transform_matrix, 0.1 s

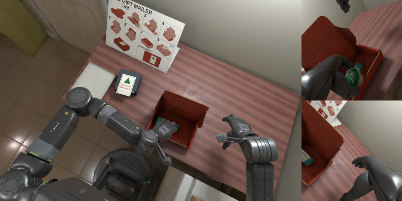R 487 -341 1128, -17 -1 -99, 96 22 -17, 96, tips 15 -12 123, 21 105 124, 4 106 126, -13 107 121, -28 104 102. L 394 -127 1008, 0 0 -100, -91 41 0, 51, tips 15 -12 125, 24 -77 126, 7 -78 125, -10 -43 56, -22 -42 51. Base. Camera 273 -99 1870, 26 12 -96, 44 -90 1
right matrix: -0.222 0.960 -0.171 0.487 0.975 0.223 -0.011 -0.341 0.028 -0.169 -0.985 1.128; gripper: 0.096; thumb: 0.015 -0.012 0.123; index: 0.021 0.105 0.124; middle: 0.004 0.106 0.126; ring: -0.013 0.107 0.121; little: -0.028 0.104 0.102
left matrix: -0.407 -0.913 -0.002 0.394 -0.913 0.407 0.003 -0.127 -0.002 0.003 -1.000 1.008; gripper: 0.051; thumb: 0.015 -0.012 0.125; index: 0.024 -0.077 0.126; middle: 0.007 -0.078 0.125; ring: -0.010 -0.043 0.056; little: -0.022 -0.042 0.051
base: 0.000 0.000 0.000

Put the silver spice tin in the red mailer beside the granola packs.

right matrix: -0.222 0.960 -0.171 0.487 0.975 0.223 -0.012 -0.341 0.027 -0.170 -0.985 1.127
left matrix: -0.431 -0.902 -0.003 0.401 -0.902 0.431 0.004 -0.180 -0.003 0.004 -1.000 1.005; gripper: 0.036; thumb: 0.017 -0.026 0.123; index: 0.024 -0.070 0.125; middle: 0.006 -0.071 0.124; ring: -0.010 -0.042 0.056
